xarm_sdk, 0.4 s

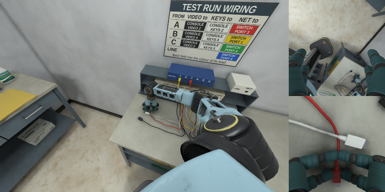R 480 -395 -9, -3 2 -100, 64 77 0, 0, tips 19 -5 109, 19 6 109, -19 12 107, -19 -12 107. L 500 277 574, 0 0 -100, 91 -43 0, 112, tips 19 66 131, 19 -66 131, -19 -66 131, -19 66 131. Base. Head -38 45. Camera 118 -51 646, 56 -44 -71, -62 -79 0
right.set_servo_cartesian([480.1, -394.8, -8.6, -179.9, -2.0, 139.9])
right.set_gripper_position(0)
right.move_thumb(18.6, -4.8, 108.7)
right.move_index(18.6, 6.4, 108.7)
right.move_middle(-18.6, 11.6, 107.3)
right.move_ring(-18.6, -12.0, 107.3)
left.set_servo_cartesian([500.2, 277.1, 574.0, 180.0, 0.2, 64.8])
left.set_gripper_position(850)
left.move_thumb(18.6, 66.1, 131.1)
left.move_index(18.6, -66.1, 131.0)
left.move_middle(-18.6, -66.1, 131.0)
left.move_ring(-18.6, 66.1, 131.0)
base.move(0.0, 0.0, 0.0)
head.move(-38.1, 45.0)

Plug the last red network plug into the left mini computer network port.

right.set_servo_cartesian([479.2, -395.2, 8.8, -179.9, -2.0, 139.9])
right.move_thumb(18.6, 6.1, 98.9)
right.move_index(18.6, -11.4, 92.4)
right.move_middle(-18.6, -3.5, 94.8)
right.move_ring(-18.6, 3.4, 94.8)
left.set_servo_cartesian([500.5, 276.7, 574.0, 180.0, 0.2, 64.8])
base.move(0.1, -0.1, 0.0)
